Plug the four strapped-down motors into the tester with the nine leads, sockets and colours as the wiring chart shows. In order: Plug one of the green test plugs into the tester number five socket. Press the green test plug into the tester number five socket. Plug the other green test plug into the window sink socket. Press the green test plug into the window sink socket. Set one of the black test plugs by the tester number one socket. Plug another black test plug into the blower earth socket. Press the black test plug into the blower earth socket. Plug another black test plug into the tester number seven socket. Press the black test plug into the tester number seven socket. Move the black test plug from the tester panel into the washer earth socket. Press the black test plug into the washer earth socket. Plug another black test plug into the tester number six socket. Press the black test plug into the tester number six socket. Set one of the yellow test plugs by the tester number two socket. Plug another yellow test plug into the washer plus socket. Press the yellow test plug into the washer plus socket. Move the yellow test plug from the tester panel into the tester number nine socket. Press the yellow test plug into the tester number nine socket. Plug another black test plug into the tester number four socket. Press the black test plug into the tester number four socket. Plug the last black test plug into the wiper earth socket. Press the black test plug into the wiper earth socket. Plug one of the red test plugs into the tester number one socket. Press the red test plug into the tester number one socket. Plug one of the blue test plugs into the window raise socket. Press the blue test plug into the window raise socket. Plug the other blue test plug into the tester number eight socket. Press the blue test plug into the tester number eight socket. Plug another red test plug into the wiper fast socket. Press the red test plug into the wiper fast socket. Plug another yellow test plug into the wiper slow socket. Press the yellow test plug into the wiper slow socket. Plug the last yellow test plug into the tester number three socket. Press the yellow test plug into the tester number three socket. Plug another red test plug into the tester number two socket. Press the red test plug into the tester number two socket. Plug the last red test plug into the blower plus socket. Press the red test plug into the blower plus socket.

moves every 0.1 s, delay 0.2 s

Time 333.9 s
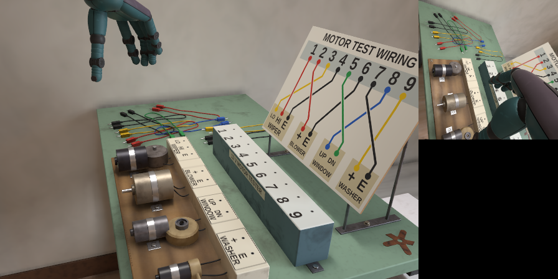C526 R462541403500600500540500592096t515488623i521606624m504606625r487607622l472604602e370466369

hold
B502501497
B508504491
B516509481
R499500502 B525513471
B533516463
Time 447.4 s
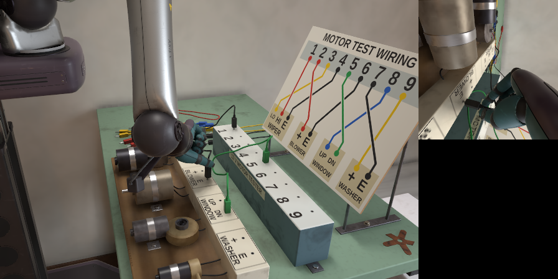C526 R498599427568564536453500588000t515538625i516556627m506543574r490540566l479539560e472486425

R500500500t502521493i503482493l501500497
Rt502523492i503481492m500500497r500500497
R500502500t502524492i502481492m500500497r500500497l501501497
R499505500t502521493i501484493m500500497
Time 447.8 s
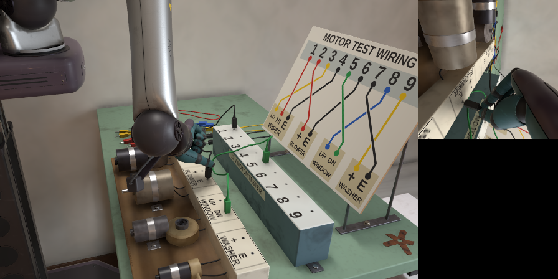C526 R498599427568564536453500588000t515538625i519551626m506544571r490540563l479539557e472486425

R499507500t502514496i501488496m500500497r500500497
R499508500t503512497i502489496m500500497r500501498l500501498
R499510500
R499511500t505514496i503485495r499501500
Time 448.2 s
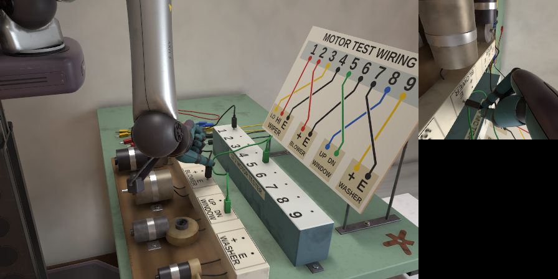C526 R498600427568564536453500588000t512540625i516554626m506544568r490540560l479540555e472487424

R499511500t506515495i503484494r499501500
R500513500t507516495i503482494
R500514500t507517495i503481493m500501499r500501499
Rt508518494i504479492l500500499
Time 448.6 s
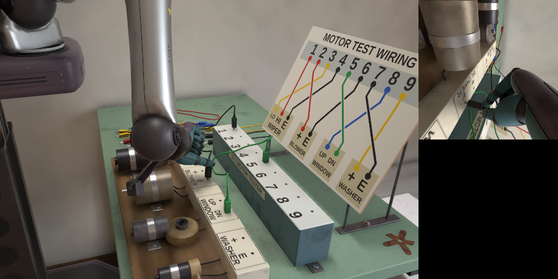C526 R497601427568563537453500588000t509541625i516555627m506544566r490541559l479541553e473488424

Rt507513496i503483494
Rt507510498i502486496m500500501l500500501
Rm500499502r500499501
hold
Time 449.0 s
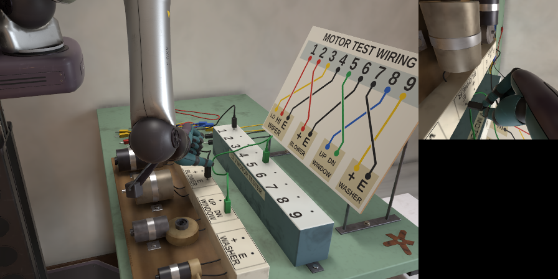C526 R497601427568563537453499588000t508541624i516557627m506545565r490542558l479541553e473488423

R502506500t510515496i503484495
Rt510516496i503482494
Rt510517495i503481493m500501499r500501500
hold
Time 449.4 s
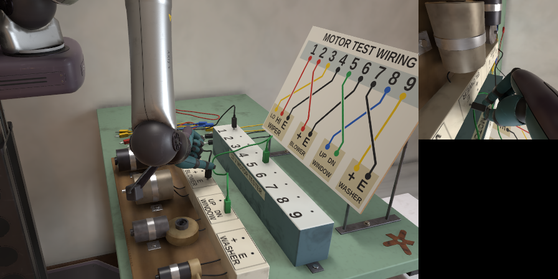C526 R497603427568564537453500588000t505539625i516557627m506544567r490541559l478541554e473489423

R501506500t511519494i504479492m500501498r500501499l500500499
R499505499t511520494i504478492r500501498
R499506499t511521493i504477491m500500498l500501498
R499508499t511522493i504475491r500500498
R500509499
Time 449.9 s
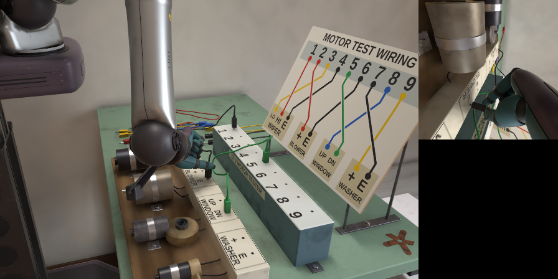C526 R497603427568564537453500588000t505539625i516557627m506545565r490543558l478541553e473489423

R500509499t511522493i503475490m500500499r499500499l500500499
hold
hold
R500503500i503477491m500500499r500501499
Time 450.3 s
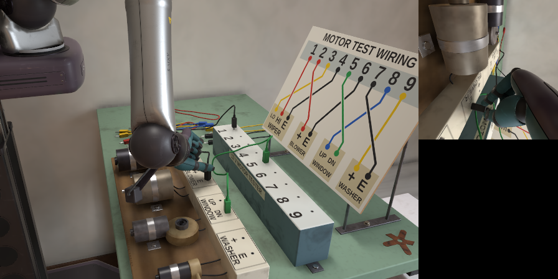C526 R497604427568564537453499588000t505538625i517555627m506545564r489542557l478541551e473490423

R500500501t511516495i502484494m500500502r500500501l501500501
R500499501t510502499i500498498m500500506r501497504l500500503
R500498501t510493499i499508499m500499510r501497507l501498504
R500498500t510494499i498512499m500499508r500498508l501498506
Rt510494499i498513498m500500505l501498505
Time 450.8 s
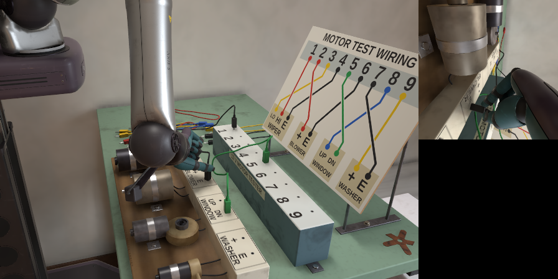C526 R497604427568564536453500588000t508535625i517555627m506544569r490540560l478541554e473489423

R498499500i498507498m500500502l500499504
R495497499t502498500i500501500
R485489493t499500501i500498501
R475478489500501501500t498501501i500498501
